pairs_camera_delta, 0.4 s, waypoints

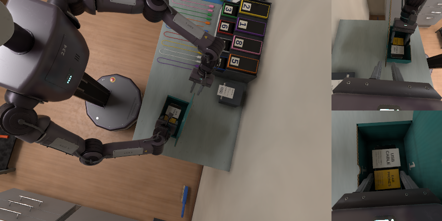R 22 58 1216, 21 -28 93, 93 35 -11, 77. L 153 -99 1075, -21 62 75, -93 -35 3, 27. Base. Camera 1246, -1 -11 -99

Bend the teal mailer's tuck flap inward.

R: position x=-1 y=-3 z=-25 rotation rx=-0.5 ry=+0.7 rz=-0.1 | L: position x=-1 y=+6 z=+7 | base forward=+0 left=+0 turn_left=+0.0
